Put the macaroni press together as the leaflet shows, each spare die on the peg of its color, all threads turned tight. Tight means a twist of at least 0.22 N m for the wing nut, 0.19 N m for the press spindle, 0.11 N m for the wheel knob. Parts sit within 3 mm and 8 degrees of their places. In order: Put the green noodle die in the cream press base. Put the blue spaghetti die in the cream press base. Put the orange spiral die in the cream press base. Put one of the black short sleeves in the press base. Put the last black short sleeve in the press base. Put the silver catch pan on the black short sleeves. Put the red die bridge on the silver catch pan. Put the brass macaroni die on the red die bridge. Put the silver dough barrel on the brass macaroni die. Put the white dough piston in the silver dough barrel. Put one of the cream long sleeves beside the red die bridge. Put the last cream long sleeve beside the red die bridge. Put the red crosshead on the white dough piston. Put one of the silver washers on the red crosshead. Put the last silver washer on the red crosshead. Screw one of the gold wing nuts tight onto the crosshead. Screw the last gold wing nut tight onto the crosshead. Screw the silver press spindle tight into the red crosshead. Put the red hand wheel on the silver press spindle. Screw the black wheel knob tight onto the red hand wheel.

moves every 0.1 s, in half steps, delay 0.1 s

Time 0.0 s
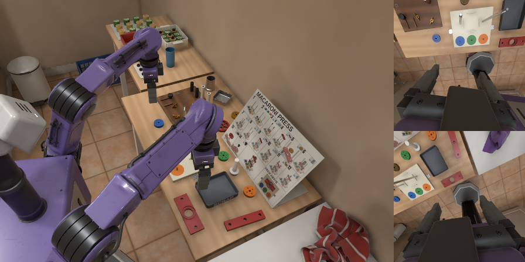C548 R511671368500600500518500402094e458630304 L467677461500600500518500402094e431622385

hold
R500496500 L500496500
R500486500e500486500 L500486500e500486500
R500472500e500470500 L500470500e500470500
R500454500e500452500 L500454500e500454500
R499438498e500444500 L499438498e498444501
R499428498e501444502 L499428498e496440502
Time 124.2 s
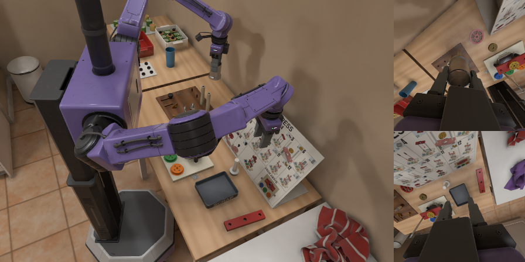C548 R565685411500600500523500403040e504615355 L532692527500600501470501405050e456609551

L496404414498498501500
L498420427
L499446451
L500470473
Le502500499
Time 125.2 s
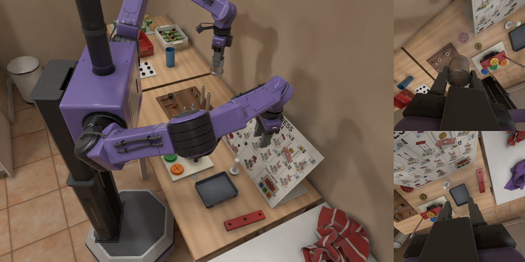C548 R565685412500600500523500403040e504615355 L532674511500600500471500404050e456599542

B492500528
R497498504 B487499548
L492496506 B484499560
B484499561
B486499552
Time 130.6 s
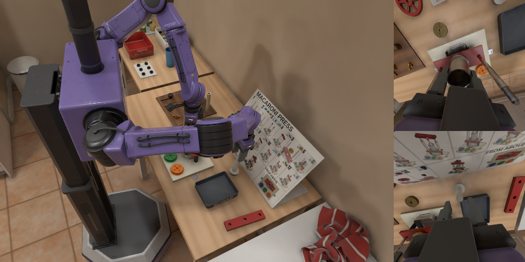C548 R555733432500600500543500410040e518634371 L505725457500600500492500400050e472604496

hold
hold
hold
hold
hold
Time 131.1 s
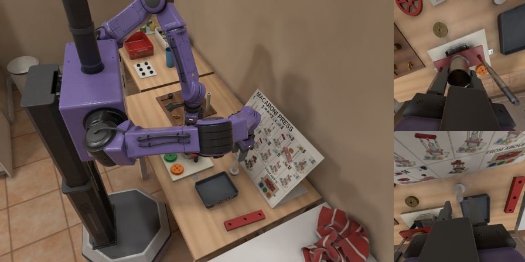C548 R555734432500600500543500410040e518634371 L506725457500600500492500400050e472604496

hold
L498500501
hold
L498502501
hold
L498504501
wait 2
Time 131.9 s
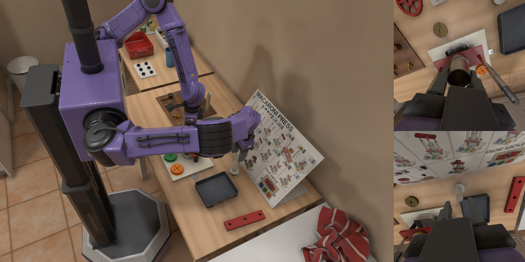C548 R555733432500600500543500410040e518634371 L505725457500600500492500400050e472604496

hold
hold
hold
hold
L498502501
hold
hold
L498504501
hold
hold
hold
hold
L498502501
hold
L498504501
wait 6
L500504500
L497504499
L496504500
L496504502
L497504504
L499504503
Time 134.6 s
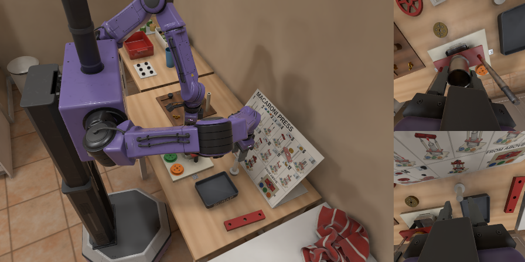C548 R555733432500600500543500410040e518634371 L505725457500600500492500400050e472603496

L502498499
L501498497
L498500496
L499504498
L499506498498500501500
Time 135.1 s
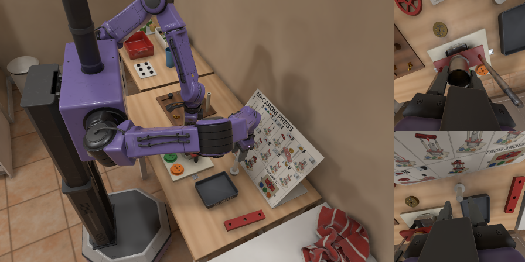C548 R555733432500600500543500410040e518634371 L505726457500600500492500400050e473604496

L500506500
L500506500
L500506500497500499500
L497508499
L499510498
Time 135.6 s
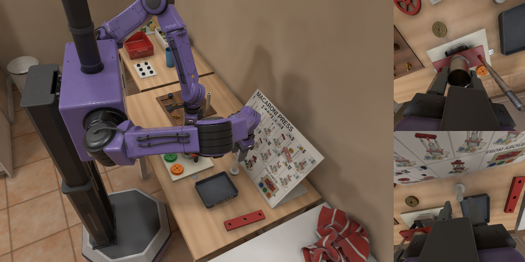C548 R555733432500600500543500410040e518634371 L505727457500600499492499400050e473605496

L500508500
L500506500500498500500
hold
L498504501503498501500
L500498500500500500500
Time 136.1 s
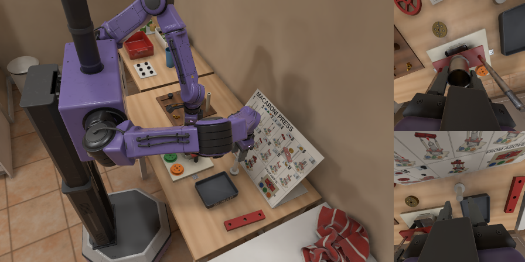C548 R555733432500600500543500410040e518634371 L505727457500600500493500400050e473605495

hold
hold
hold
hold
L500498500500500500512
L500500500
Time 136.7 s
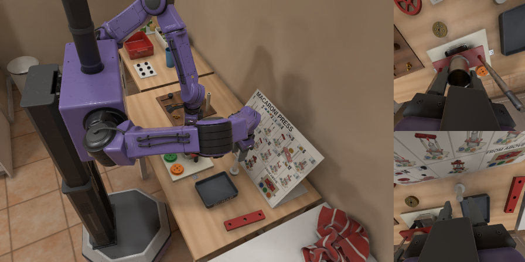C548 R555733432500600500543500410040e518634371 L505727457500600500493500400050e473604495

hold
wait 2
R500504500 L500496500
R500520500 L500470500
R500538500 L501438506
R500544500 L504408525
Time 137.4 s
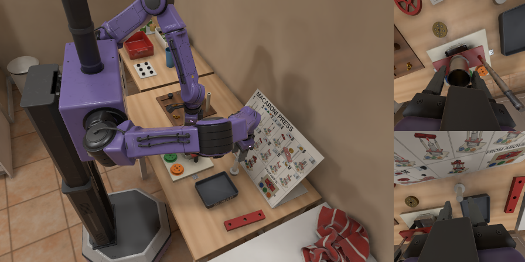C548 R555734432500600500543500410040e518634371 L505727457500600500493500400062e473604495

R500540500 L507394548
R500532500 L513410583e444464592
R500528500 L518434610e451480602
R500528500 L523464632e459496604
R500526500 L526482642e464506600
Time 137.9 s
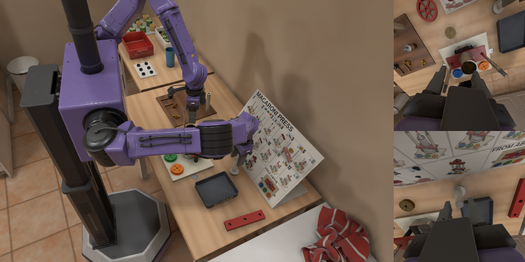C548 R555741432500600500543500410040e519639373 L507710467501600500493500400062e463596508

R500520500 L526496646e467516593
R500510500500500500460 L526506646e471522587
L523514646e474528581
L523524646502500499478e480534575
L525532645e485540571
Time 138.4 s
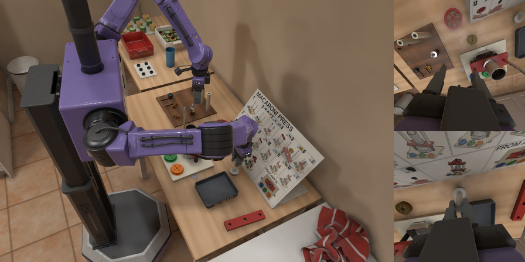C548 R555745432500600500543500410019e520641374 L512708491500600499493499400062e456599527

L526540642e489546566
L525546640
L524552638
L523556637
L523556632
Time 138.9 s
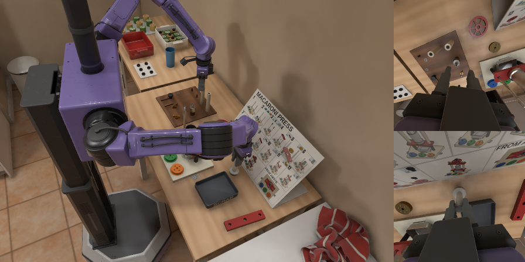C548 R555745432500600500543500410018e520641374 L517715521500600499493499400040e454608540

L518556610e505558540
L513552583
L507536548
L505520522
hold
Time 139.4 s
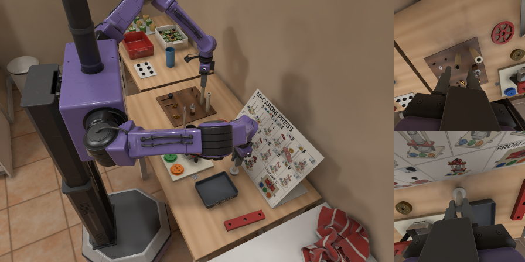C548 R555745432500600500543500410018e520641374 L520726541500600499493499400040e455618548

hold
hold
hold
hold
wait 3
R498466501
